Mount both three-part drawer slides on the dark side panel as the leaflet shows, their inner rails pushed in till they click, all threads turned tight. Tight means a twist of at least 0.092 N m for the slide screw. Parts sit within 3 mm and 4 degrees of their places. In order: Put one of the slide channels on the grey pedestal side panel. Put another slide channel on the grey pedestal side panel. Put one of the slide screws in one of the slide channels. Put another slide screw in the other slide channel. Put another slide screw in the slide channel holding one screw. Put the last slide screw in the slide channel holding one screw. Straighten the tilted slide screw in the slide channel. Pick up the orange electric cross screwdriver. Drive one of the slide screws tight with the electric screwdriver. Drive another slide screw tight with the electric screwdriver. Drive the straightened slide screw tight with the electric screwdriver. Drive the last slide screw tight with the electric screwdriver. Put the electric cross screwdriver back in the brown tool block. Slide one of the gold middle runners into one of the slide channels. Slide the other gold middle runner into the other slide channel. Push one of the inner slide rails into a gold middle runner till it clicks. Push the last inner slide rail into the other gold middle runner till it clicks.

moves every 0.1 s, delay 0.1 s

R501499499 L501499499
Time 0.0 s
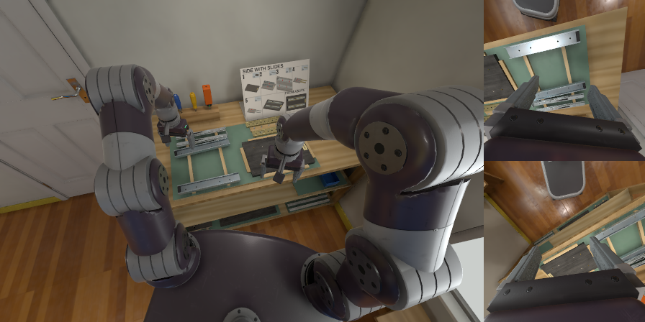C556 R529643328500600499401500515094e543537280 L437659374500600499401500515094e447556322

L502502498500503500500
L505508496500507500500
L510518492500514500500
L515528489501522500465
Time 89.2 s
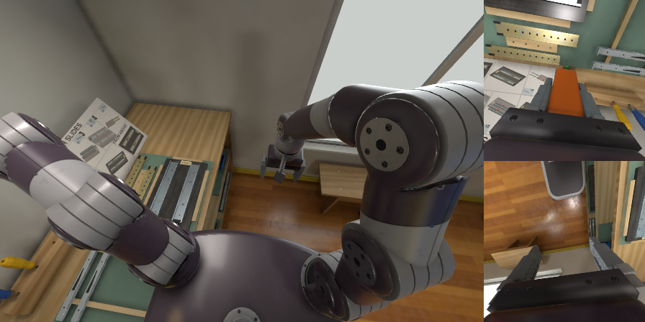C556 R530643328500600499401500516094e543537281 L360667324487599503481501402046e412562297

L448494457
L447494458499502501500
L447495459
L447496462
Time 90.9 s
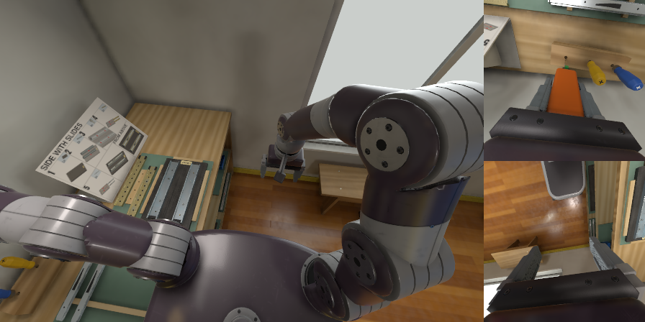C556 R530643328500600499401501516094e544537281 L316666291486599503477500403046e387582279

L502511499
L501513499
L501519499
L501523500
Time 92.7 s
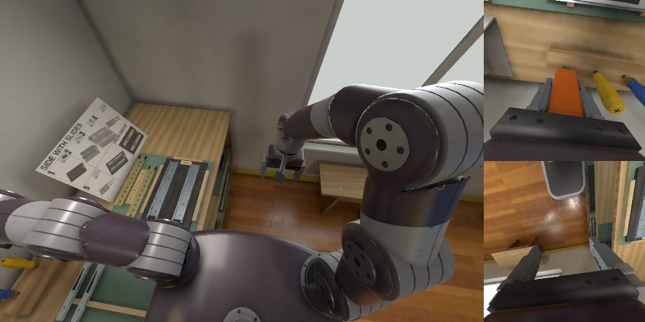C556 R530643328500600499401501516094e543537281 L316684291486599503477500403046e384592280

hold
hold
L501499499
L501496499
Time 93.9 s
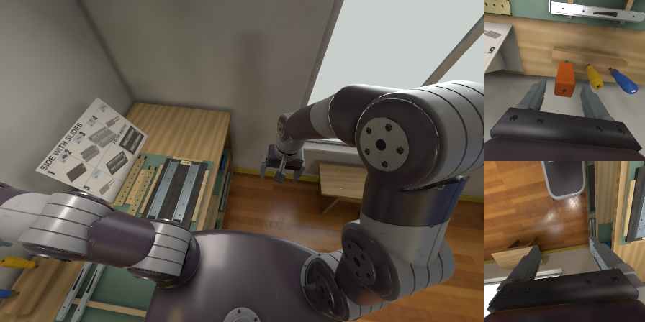C556 R530643328501600499401501516094e543537281 L321663291487599504475500403066e390577279

L544510521499520497500
L548525526498527497500
L546532529498530497500
L544535530498532497500
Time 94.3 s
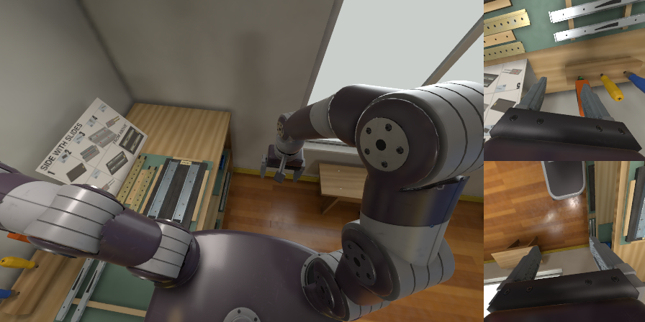C556 R530643328501600499401501516094e543537281 L339669301491599505445499417066e397569283

L541537530498534497500
L540537530498534497481
L540537530498534498500
L540537529498534499500
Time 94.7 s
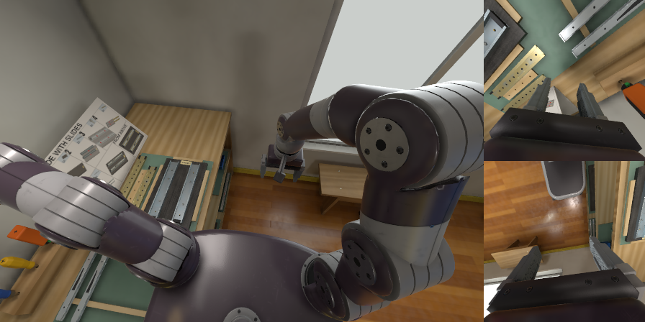C556 R530643328501600499401501516094e543537281 L357685314497600504411500454047e399574292

L540537528498534499500
L536534526498531499500
L530528522498526500500
L521521515499518500500
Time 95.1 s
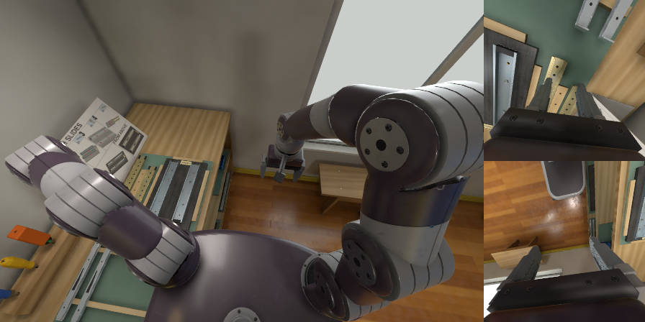C556 R530643328500600499401501516094e543537281 L372701326500600500400500501047e402583303

L512515508500510500500
L505509502
L502503500501501500500
hold
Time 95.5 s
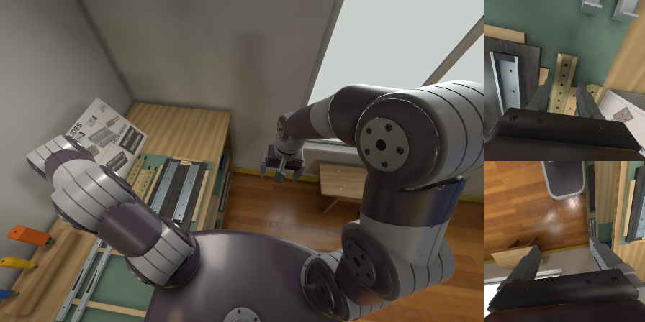C556 R530643328500600499401501516094e543537281 L377707329500600499401500515047e404588308

hold
hold
L501504500
L501510500
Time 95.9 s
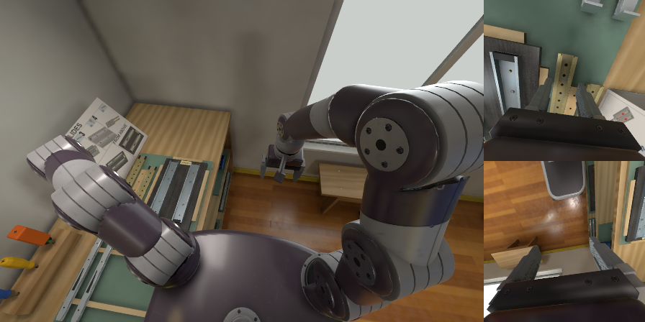C556 R530643328500600499401501516094e543537281 L377707329500600500401500515047e404588308

L501514501
L502516501
L502514500
L501509499
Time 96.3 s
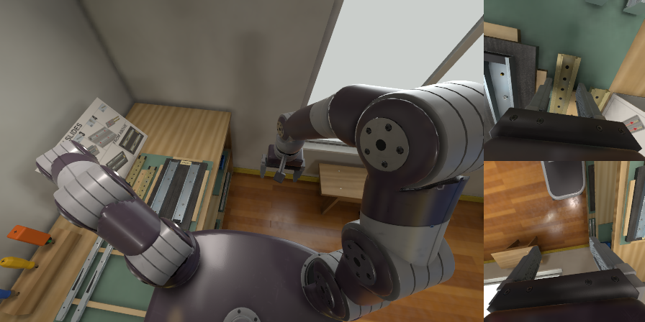C556 R530643328500600499401501516094e543537281 L377714330500600500401500515047e403594310

L500506499
L501505499
L501505499
L501505499499500500486
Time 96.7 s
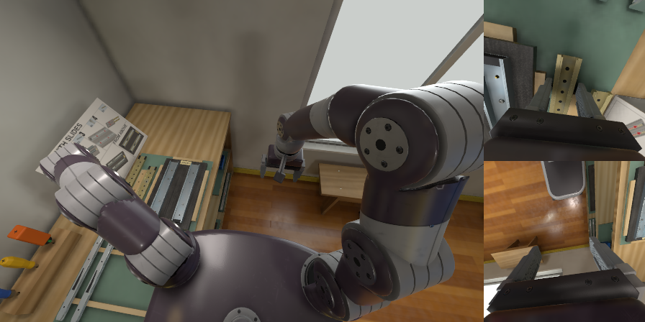C556 R529643329500600499401500516094e542537282 L377716330499600501401499515047e401597311

hold
hold
hold
L501504499
L501498499
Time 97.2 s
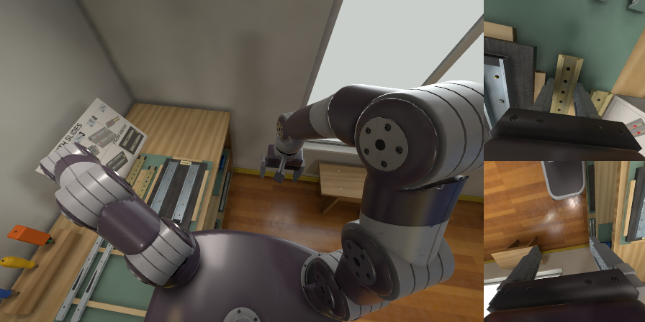C556 R529643329500600499401500516094e542537281 L377716330499600500401499515039e402596311

L501490499
L500477499
L501467499
L502469498
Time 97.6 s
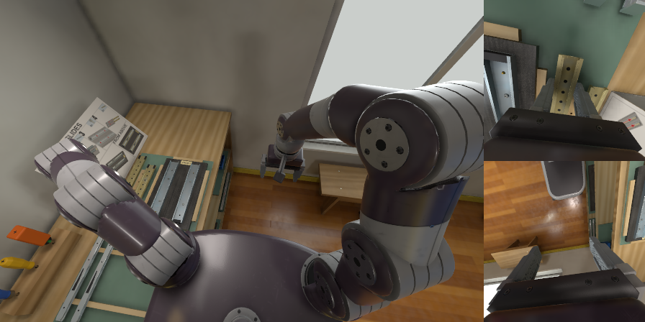C557 R530643328501600499401501516094e543537280 L378710329499600499401500515039e404592309

L501478499
L500489500
L500496500
hold
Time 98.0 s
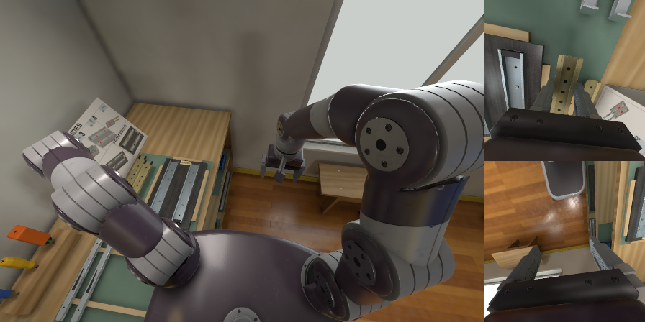C556 R530643328500600499401501516094e543537281 L377703330500600499401500515039e405585308

L501498499501500500500
hold
hold
hold
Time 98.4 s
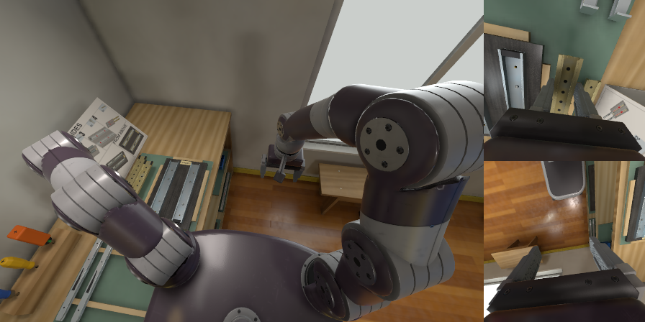C556 R530643328500600499401501516094e543537281 L377703330500600500401500515039e405585308

hold
hold
L500499499
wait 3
B503499502
B514497506
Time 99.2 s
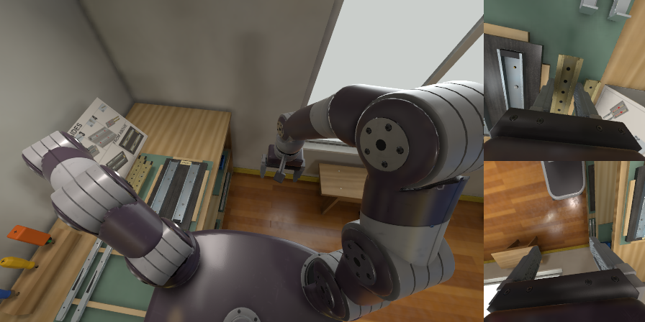C556 R530643328500600499401501516094e543537281 L377703330500600500401500515039e405585308

B528494512
B541490518
B550488523
B555488525
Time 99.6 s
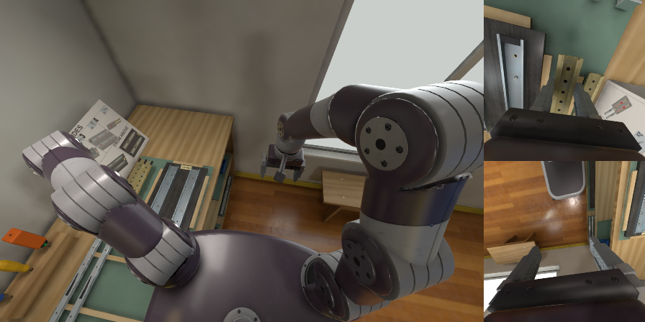C556 R530642329501600499401501516094e543537280 L378703331500600500401500515039e405585308

B556488525
B552488524
B544490521
B533492515
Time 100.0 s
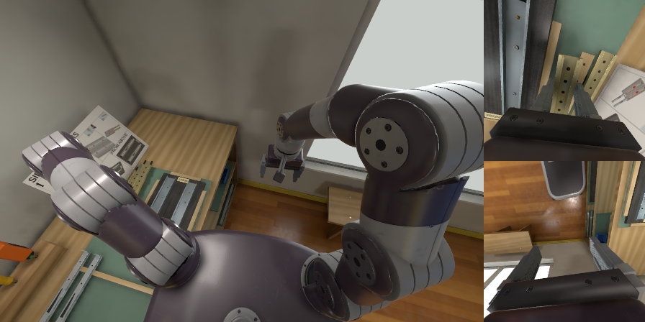C557 R529643328500600499401501515094e542537277 L377703329500600499401500515039e404585305

B519495508
hold
hold
hold
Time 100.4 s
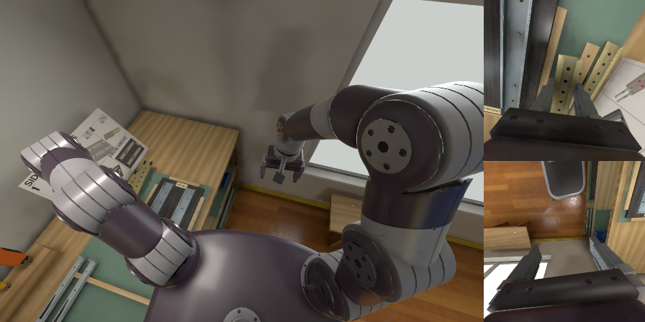C557 R529643327500600499401501515094e542536279 L377703328500600500401500515039e404585306

hold
hold
hold
hold
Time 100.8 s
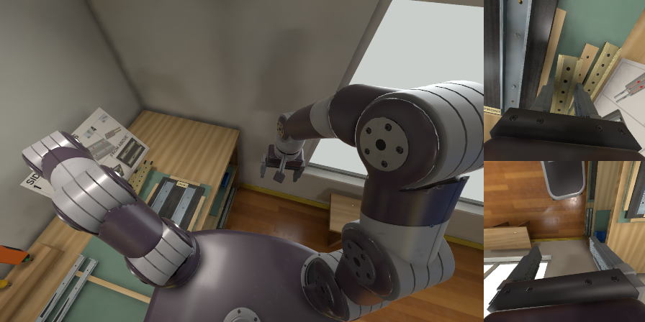C557 R530643328500600499401501516094e543537281 L377703330500600500401500515039e405585308

hold
L505498501
L512498505
L522498512
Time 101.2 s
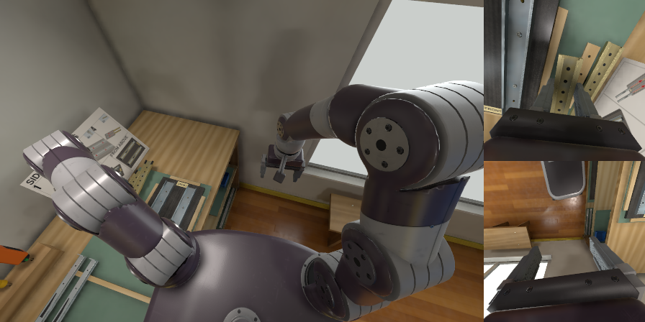C556 R530643328501600499401501516094e543537281 L379703330500600500401500515039e406585309

L531498518501501500500
L541499523
L548499527501501499500
L553498529501502499500
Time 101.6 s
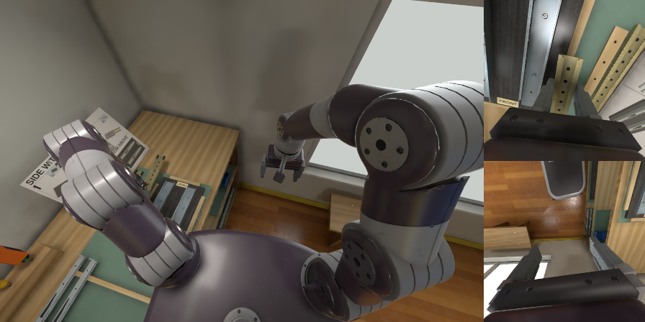C556 R530643328501600499401501516094e543537281 L393703339499600500401499516039e413583314

L554498531
L555499530
L555499530501501498500
L554498530501502498500
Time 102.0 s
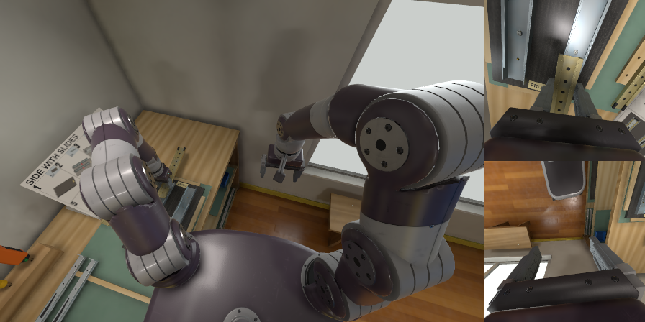C556 R530643328501600499401501516094e543537281 L416703352499600500402499517039e428582324

L553498530
L549499528501501499500
L543502523
L530509516501501499500
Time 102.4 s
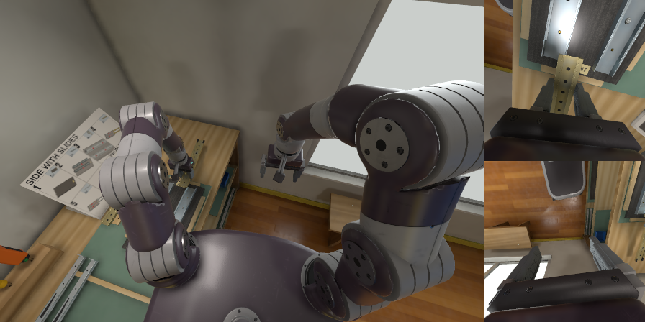C557 R529643328501600499401501516094e542537280 L437703364499600500402499519039e443584331

L517516509
L508516504
L502512501
L500506499
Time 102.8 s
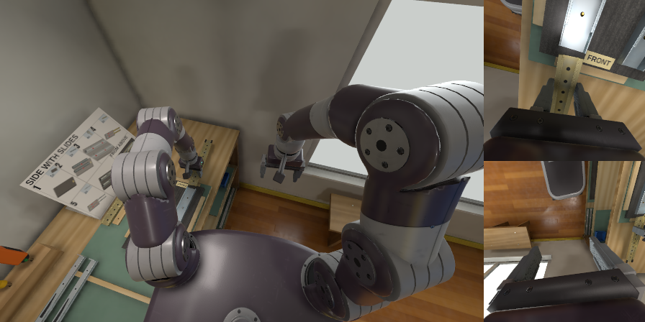C557 R529643328500600499401501516094e543537280 L444709368500600500402500520039e448590335

hold
hold
hold
L501497497
L502496495501499500500
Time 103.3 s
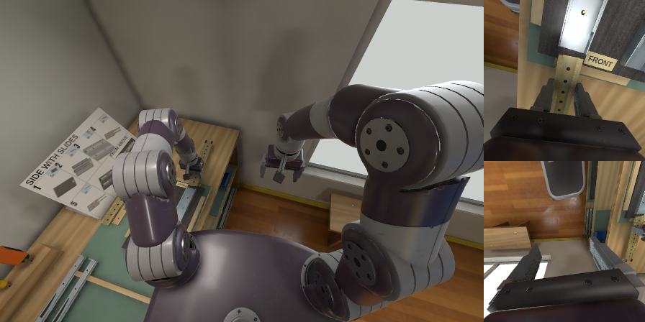C557 R529643328500600499401501516094e543537280 L444711368500600500402500520039e448591335

L502496495
L500498496
L500499496
L499499496501500499500
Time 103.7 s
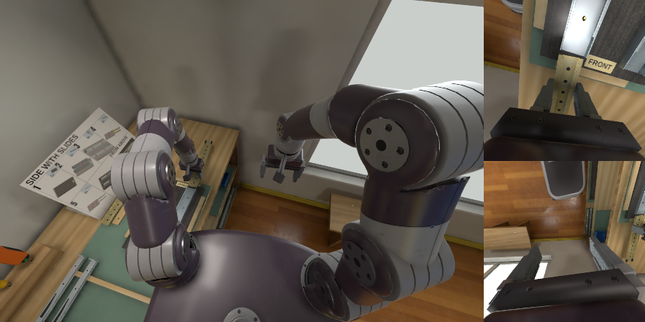C556 R529643328500600499401501516094e543537281 L444710367500600500402500519039e448590335

L498499497
L498499498501500500500
L499499498501501500500
L500499496501502500500
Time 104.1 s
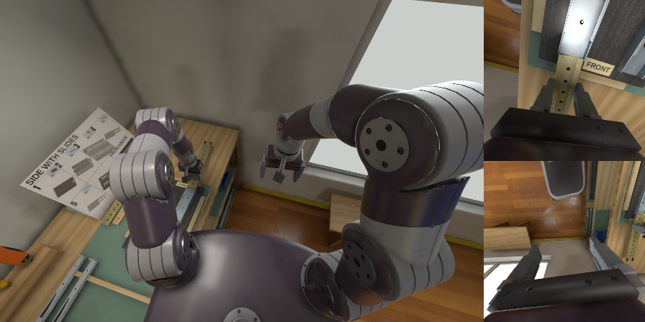C557 R529643328500600499401501516094e543537280 L443710365501600501402500519039e447590334

L500499493500504500500
L500499490500505501500
L501500490501505501500
L501500491501504500500
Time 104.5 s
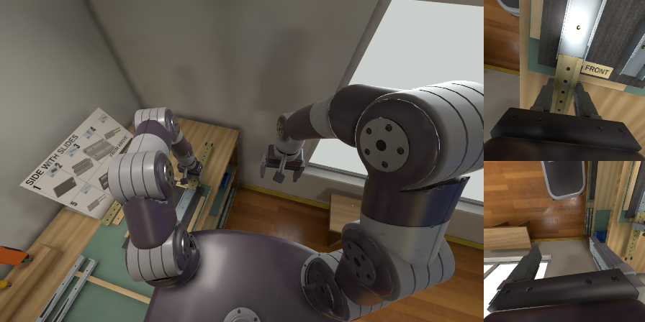C557 R529643328500600499401501516094e542537280 L443710363500600501403500524039e447589333

L499500490500502500500
L498499489
L498499489499500500500
L498499489
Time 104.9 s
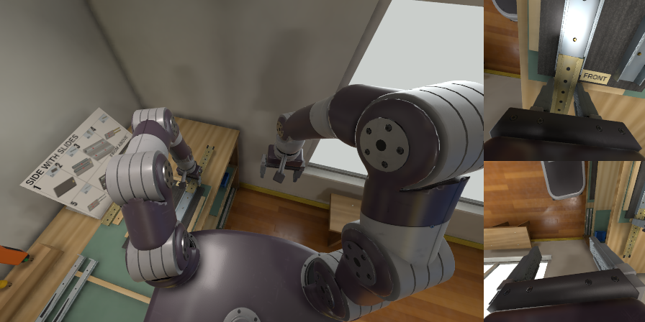C557 R529643328500600499401501516094e543537281 L443711359500600501404500528039e447588332

L498499490
L498498493
L499498495
hold
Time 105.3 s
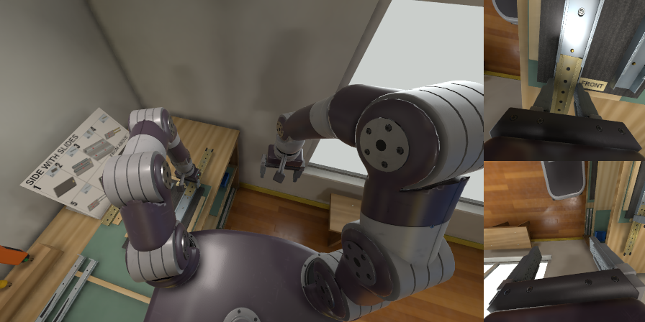C557 R529643328500600499401501516094e543537281 L442711355500600501404500528039e446588331

hold
hold
L501499498499500500515
hold
